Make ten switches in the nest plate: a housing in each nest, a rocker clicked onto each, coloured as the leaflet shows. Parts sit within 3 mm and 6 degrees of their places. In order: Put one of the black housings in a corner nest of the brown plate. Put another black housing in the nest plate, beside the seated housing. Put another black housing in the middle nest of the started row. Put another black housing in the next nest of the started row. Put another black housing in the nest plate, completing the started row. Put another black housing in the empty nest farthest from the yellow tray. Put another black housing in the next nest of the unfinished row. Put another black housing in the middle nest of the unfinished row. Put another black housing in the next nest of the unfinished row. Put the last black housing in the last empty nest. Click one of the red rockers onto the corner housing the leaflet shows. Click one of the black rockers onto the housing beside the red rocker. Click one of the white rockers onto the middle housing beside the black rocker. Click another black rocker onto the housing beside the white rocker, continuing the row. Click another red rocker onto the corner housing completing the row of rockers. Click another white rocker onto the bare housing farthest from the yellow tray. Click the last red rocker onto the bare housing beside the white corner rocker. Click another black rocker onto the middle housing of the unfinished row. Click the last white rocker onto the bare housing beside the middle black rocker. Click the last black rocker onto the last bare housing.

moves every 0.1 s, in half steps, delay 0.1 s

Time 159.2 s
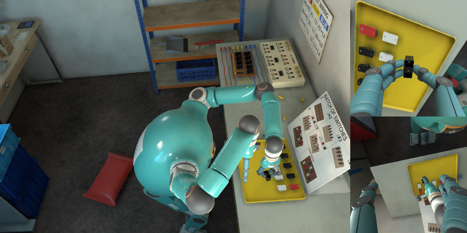C547 R541756415501600500517500599126t500425646i512574647m488574647e495723362 L574819438500600500404500471015t500516645i512485646m488484646e578755511

L501500576500454500500
L501500603500438500500t500490496i500509497m500508497e503478602
L500500619501428502500e495476617
L499500626501422502500e485478624
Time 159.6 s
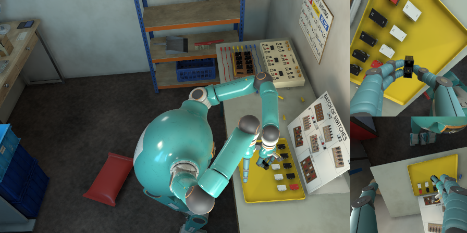C547 R541757415501600500517500599126t500425646i512574647m488574647e495723362 L574819456500600500421500438014t500516645i512485646m488484646e580752526

L500500628501422502500
L500500628501422502500t500491497i500508498m500507498
L499500626501422502500
L499500626501422502500
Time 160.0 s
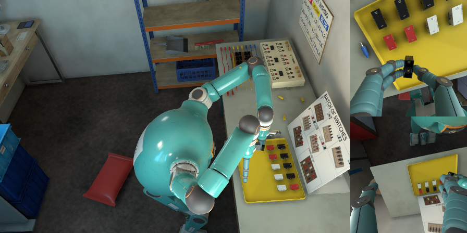C547 R541756415501600500517500599126t500425646i512574647m488574647e495723362 L574819483500600499468499405014t500516645i512485646m488484646e574749554

L499500626501424502500e428498618
L500498628503424501500t500493497i500506498m500506498
L500498628503422501500t500494498m500505499
L500500628501422502500i500505498
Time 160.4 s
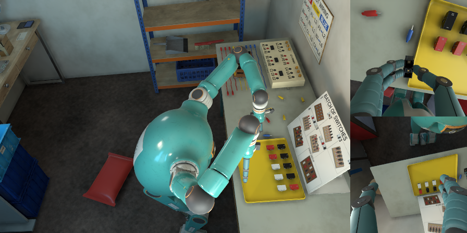C547 R541756415501600500517500599126t500425646i512574647m488574647e495723362 L573819510500600498525498403015t500516645i512485646m488484646e559750580

L499500626501422502500t500495498m500504498
L499500626501424502500i500504498m500504498
L500500628501424502500t500496499i500504499m500503499
L500500628503424501500t500495498m500504499
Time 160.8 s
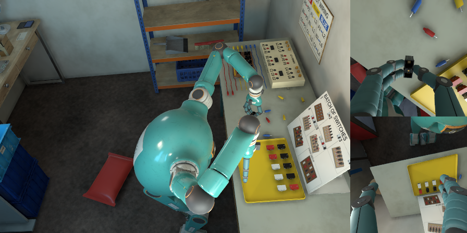C547 R541756415501600500517500599126t500425646i512574647m488574647e495723362 L573819538500600498574498433015t500516645i512485646m488484646e536755600

L500498628503422501500t500492497i500506498m500505498e402524532
L501498625501424502500e411522523
L501500625501424502500e421520516
L499500626501424502500e432510508
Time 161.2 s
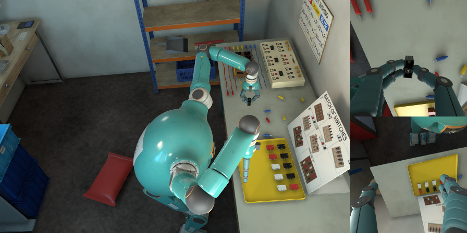C547 R541756415501600500517500599126t500425646i512574647m488574647e495723362 L573819565500600498599499485015t500516645i512485646m488484646e513760608

L499500626501424502500e444508504
L499500629501422502500t500492497i500507498m500506498e458506501
L500500628501422502500e469504500
L500500628501422502500e484500499
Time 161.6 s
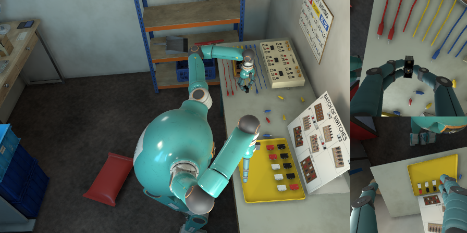C547 R541756415501600500517500599126t500425646i512574647m488574647e495723362 L573819593500600497591501541015t500516645i512485646m488484646e501762609

L499500626502424504500e493498499
L499500626504424503500e504496500
L499500626503424501500e513496500
L501500621501428502500e526492498
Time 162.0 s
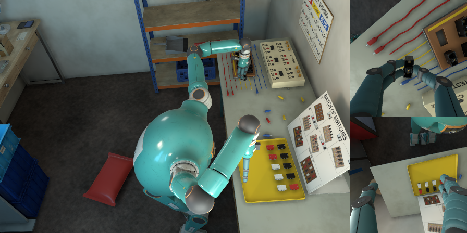C547 R541756415501600500517500599126t500425646i512574647m488574647e495723362 L573819620500600497554503584015t500516645i512485646m488484646e499762609

L500504610501432502500e535492498
L503510584503448501500e533496499
L501520555503466501500
L503528528503484501500
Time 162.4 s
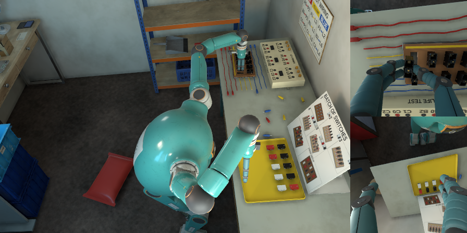C547 R541756415501600500517500599126t500425646i512574647m488574647e495723362 L572820641500600497512503599015t500516645i512485646m488484646e505760608

L502532508
L503526501502500499500
L502516499
hold
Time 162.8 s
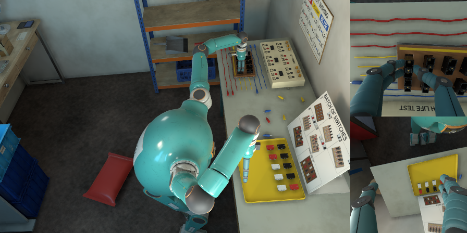C547 R541756415501600500517500599126t500425646i512574647m488574647e495723362 L573826643500600498507502600015t500516645i512485646m488484646e508760608

hold
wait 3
L500502500500498500500t500487495i500510496m500509497
L502502499501496502500t500482492i500515494m500514495
L502504499502494504500t500482492
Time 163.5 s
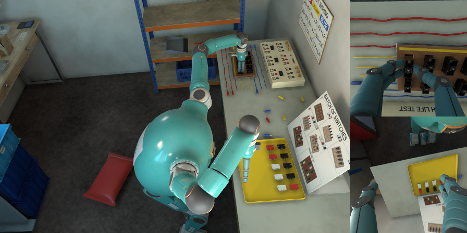C547 R541756415501600500517500599126t500425646i512574647m488574647e495723362 L573827643500600498507502600015t500516645i512485646m488484646e508760608

L503506501
L501510502
L500510500498498501500t500483493m500513496
L500512500
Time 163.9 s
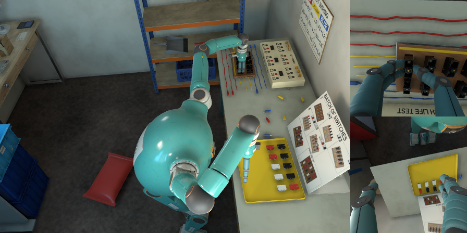C547 R541756415501600500517500599126t500425646i512574647m488574647e495723362 L573828643498600498504502600014t500515645i512485646m488484646e509760608

L500512500
L500512500t500485494i500513495m500512496
L500510500t500486494i500512495m500511496
L500506500t500487494m500510496
